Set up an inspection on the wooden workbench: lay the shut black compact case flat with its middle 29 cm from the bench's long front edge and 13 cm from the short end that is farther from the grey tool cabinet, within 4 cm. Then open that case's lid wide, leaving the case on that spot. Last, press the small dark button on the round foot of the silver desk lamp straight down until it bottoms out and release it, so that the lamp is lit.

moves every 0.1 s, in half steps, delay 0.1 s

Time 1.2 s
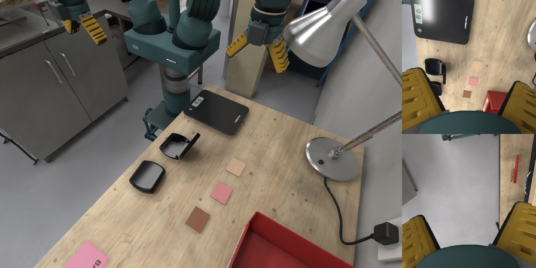C552 R414577405500600500586500449087e405489480 L535567362500600500586500449087e531488441

hold
L498500499
L495504497501502498500
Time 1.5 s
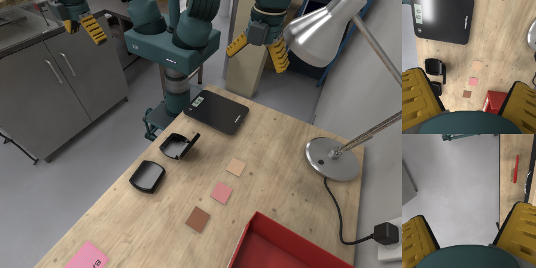C552 R414577405500600500586500449087e405489480 L535567362500600500586500449087e531488441

L490508494504504498500
L484512488505506496500
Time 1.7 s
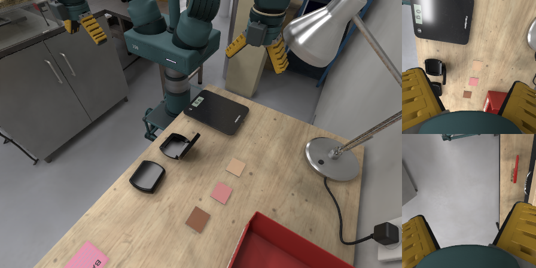C552 R414577405500600500586500449087e405489480 L534567361501600501585500448087e531488440

L477518484506508494500
L472524481510510492500
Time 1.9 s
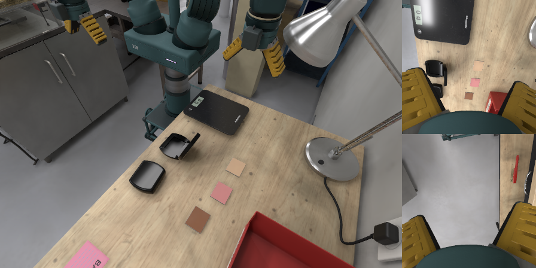C552 R414577405500600500586500449087e405489480 L533568360502600502584499446087e531489438

L464530479511512490500e499520455
L455532473509514489500e501524452
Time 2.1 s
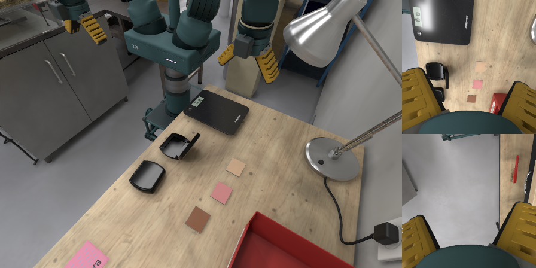C552 R414577405500600500586500449087e405489480 L529571358506600506582499442087e530491434

L452536471509516489500e499528446
L446540470509516489500e495534441
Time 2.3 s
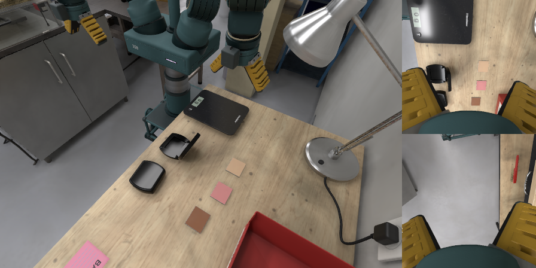C552 R414577405500600500586500449087e405489480 L524575355510599509578497438087e531493429

L438546468509518489500e494540436
L434548466506518490500e495546434
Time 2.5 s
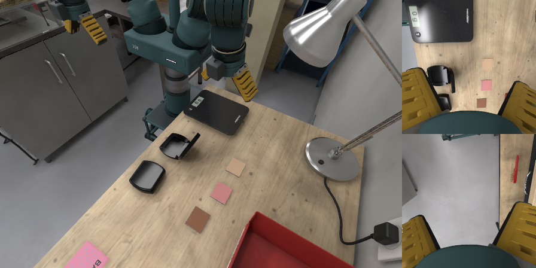C552 R414577405500600500586500449087e405489480 L518580351515598512574497433087e530497422

L430548465503518490500e495552434
L426548468502516492500e495558434
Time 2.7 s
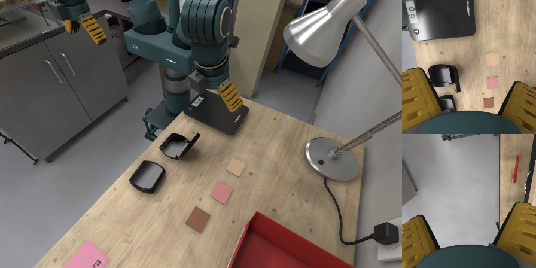C552 R414577405500600500586500449087e406489480 L511585348520597513569495428087e529502415

L419548468500516493500e493564433
L419546468498514496500e494568436
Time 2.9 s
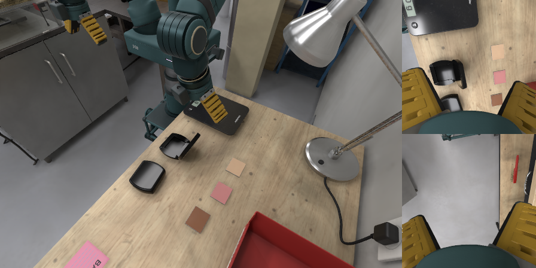C552 R414577405500600500586500449087e405489480 L503590344523596512565494424087e529508408

L417546467496512500500e495576439
L421544469493508500500e494580443
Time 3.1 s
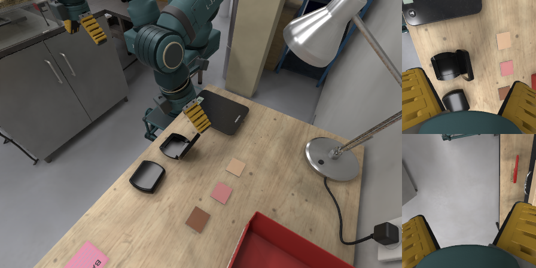C552 R414577405500600500586500449087e405489480 L494595341525596510561493421087e528515401

L421540472491504504500e496582449
L426534472490500506500e495584453
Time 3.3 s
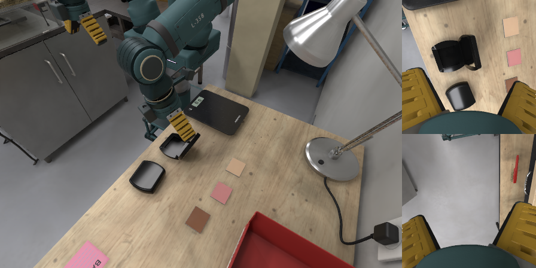C552 R414577405500600500586500449087e405489480 L485599337525597507559491420087e527524395

L435530473490496508500e496584460
L439528473489492510500e495588465
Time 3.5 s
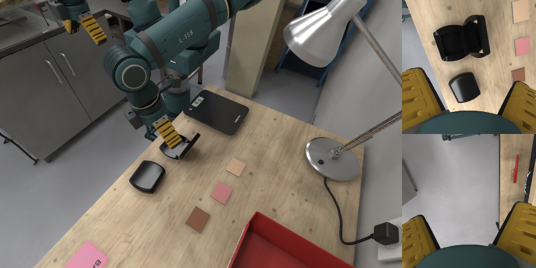C552 R414577405500600500586500449087e405489480 L477603334523597504559489420087e527533390

L450526475489488510500e496584472
L457526474490484513500e495584476
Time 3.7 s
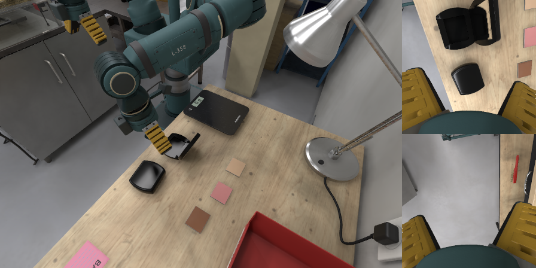C552 R414577405500600500586500449087e405489480 L471605332519598501563489423087e526542386

L466524475492480514500e499582483
L477522477493478512500e498578487
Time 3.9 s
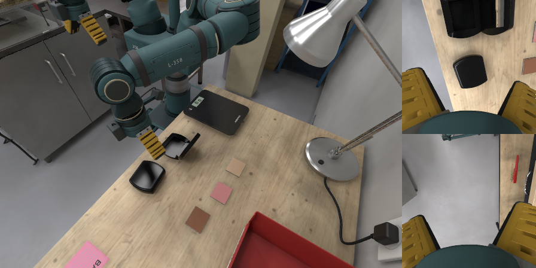C552 R414577405500600500586500449087e405489480 L467608329514599499568490428087e525551383

L484522479496478511500e498574492
L491522480497476510500e493574491
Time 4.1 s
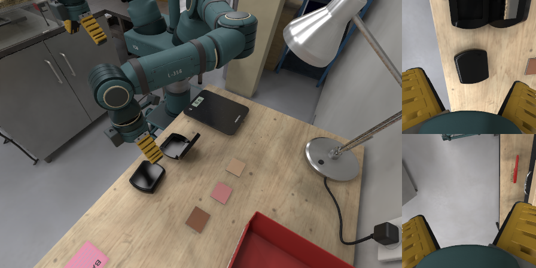C552 R414577405500600500586500449087e405489480 L464610326510599498575491434087e525560382

L497524482498476508500e495566497
L503524483499478509500e497556501
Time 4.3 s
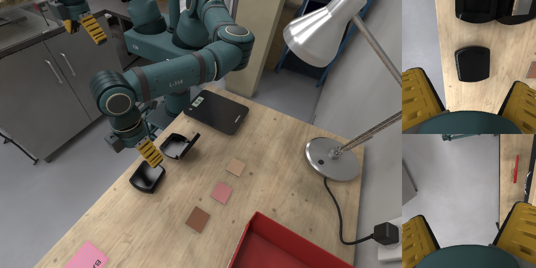C552 R414577405500600500586500449087e405489480 L464612324506600498581494441087e524568381

L505526487500478507500e496552500
L506518490501480505500e496542502
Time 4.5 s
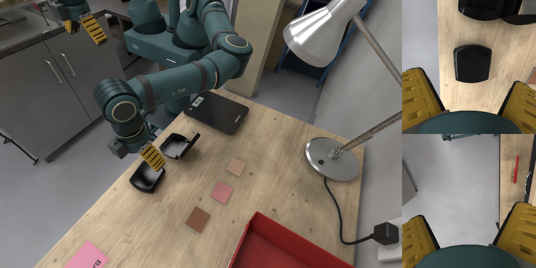C552 R414577405500600500586500449087e405489480 L464615323503600499585496448087e524575381

L507518492501484505500e498540503
L507514492501488503500e498526503
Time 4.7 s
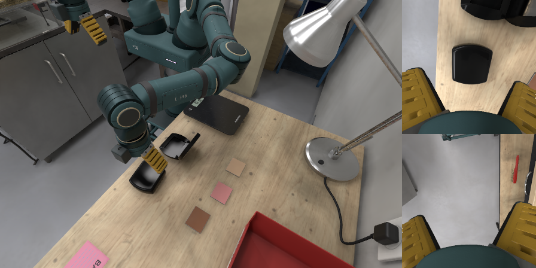C552 R414577405500600500586500449087e405489480 L465617322502600500589498454087e523579381

L505514496501490503500e499520502
L501506498e501514503
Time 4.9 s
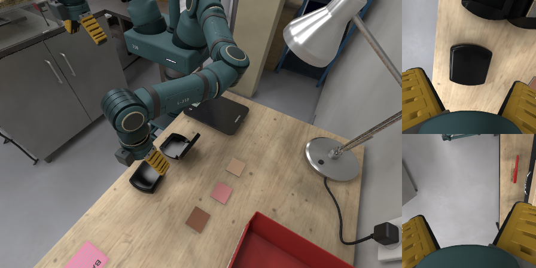C552 R414577405500600500586500449087e405489480 L466619321501600500591499458087e523582381

L500504500500498500500
hold
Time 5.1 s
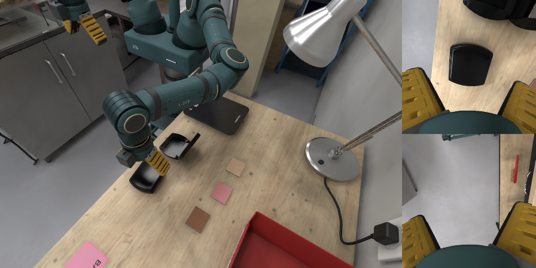C552 R414577405500600500586500449087e405489480 L466620321500600500592500460087e523584382

hold
L498532492
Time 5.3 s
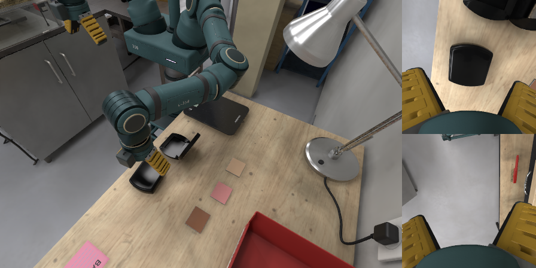C552 R414577405500600500586500449087e405489480 L466620321500600500592500460087e523584382

L495562485
L495570488
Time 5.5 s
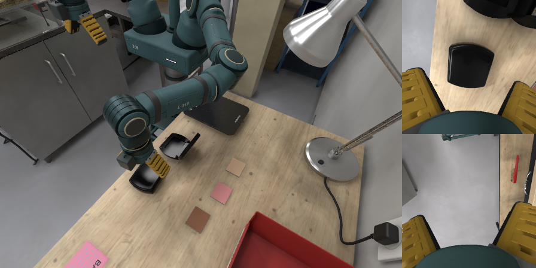C552 R414577406500600500586500449087e405489480 L465624320500600500592500460087e522585382

L497556493e491530504
L500546500
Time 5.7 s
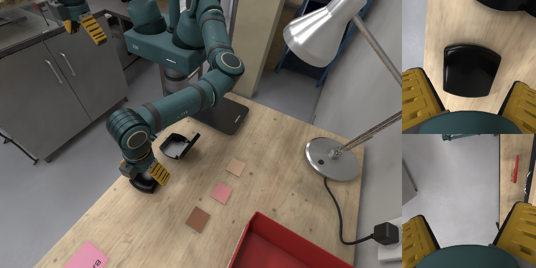C552 R414577405500600500586500449087e405489480 L465631318500600500592500460087e521588382

L500540500
L500524500
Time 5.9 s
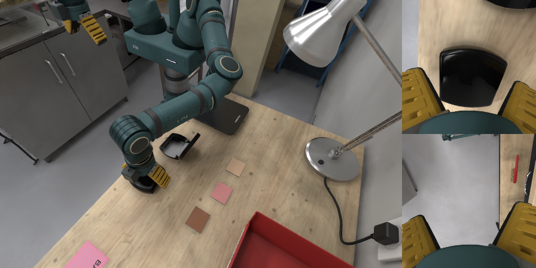C552 R414577405500600500586500449087e405489480 L465636319500600500592500460087e520591382

hold
L500500500
